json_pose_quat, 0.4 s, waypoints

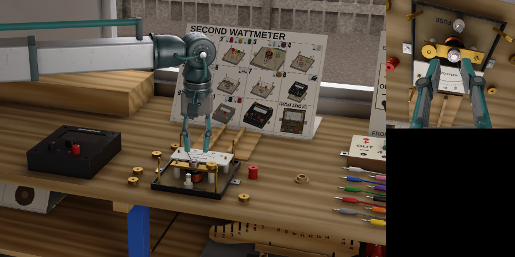R 853 427 100, 0 0 -100, -98 -17 0, 30. Base. Camera 1167 -916 702, -22 90 -38, 97 24 1
{"arm": {"position": [0.853, 0.427, 0.100], "rotation": [0.002, 0.766, -0.642, 0.001], "gripper": 0.030}, "base": [0.000, 0.000, 0.000]}

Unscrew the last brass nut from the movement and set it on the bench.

{"arm": {"position": [0.890, 0.425, 0.073], "rotation": [0.002, 0.391, -0.920, 0.002]}}
